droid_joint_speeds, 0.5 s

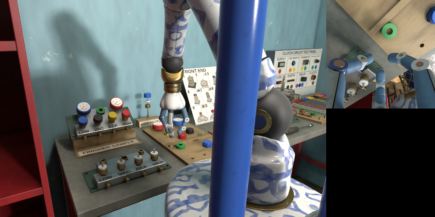R joints -43 25 -41 121 24 42 137, 434 49 84, -1 -1 -100, -87 -49 1, 30, tips 0 -23 146, 20 12 147, -20 11 147. Torso joints 514. Base. Camera -306 328 407, 91 -30 -29, -31 -95 -1

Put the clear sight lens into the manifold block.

[0.55, 0.36, -0.01, -0.45, 0.24, 0.20, -0.10, 0.78, 0.000, 0.000, 0.000, 0.000, 0.000, 0.000, 0.000, 0.000, 0.000, 0.000, 0.000, 0.000, 0.000]
